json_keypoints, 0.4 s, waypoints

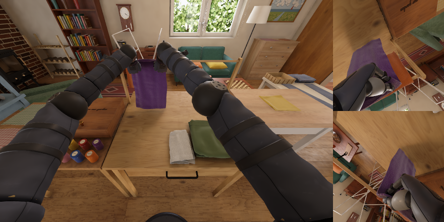R 857 31 1214, 98 19 3, 3 1 -100, 0, tips 15 40 125, 21 51 126, 6 52 126, -12 48 122, -28 49 109. L 857 221 1205, 98 19 3, -3 0 100, 0, tips 17 -42 126, 22 -55 127, 8 -50 127, -13 -49 122, -28 -49 109. Base. Head 0 41. Camera 134 1 1437, 75 0 -66, 0 -100 0
{"right": {"points": [739.0, 8.3, 1210.6, 856.5, 31.2, 1224.2, 857.0, 31.4, 1204.2], "thumb": [15.5, 39.8, 124.8], "index": [20.7, 51.2, 125.8], "middle": [6.0, 51.8, 126.3], "ring": [-12.3, 47.5, 122.3], "little": [-27.6, 49.1, 109.3]}, "left": {"points": [739.5, 198.5, 1200.7, 856.9, 221.3, 1214.6, 857.6, 221.4, 1194.6], "thumb": [17.2, -42.0, 125.8], "index": [22.1, -54.9, 126.6], "middle": [8.0, -50.3, 126.8], "ring": [-12.7, -48.6, 122.4], "little": [-27.8, -49.0, 109.4]}, "base": [0.0, 0.0, 0.000], "head": [0.000, 0.722]}

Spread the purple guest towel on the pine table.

{"right": {"points": [721.8, 8.1, 1196.9, 839.9, 31.1, 1201.5, 839.0, 30.9, 1181.3], "thumb": [19.9, 77.8, 103.6], "index": [19.0, 29.2, 115.1], "middle": [5.1, 39.9, 119.5], "ring": [-12.2, 47.7, 121.9], "little": [-27.5, 48.9, 109.2]}, "left": {"points": [721.5, 198.1, 1182.5, 839.6, 221.0, 1187.7, 838.8, 220.9, 1167.7], "thumb": [20.5, -84.2, 103.4], "index": [18.7, -31.3, 115.6], "middle": [4.7, -37.3, 119.5], "ring": [-12.3, -47.4, 121.6], "little": [-27.7, -49.0, 109.4]}}
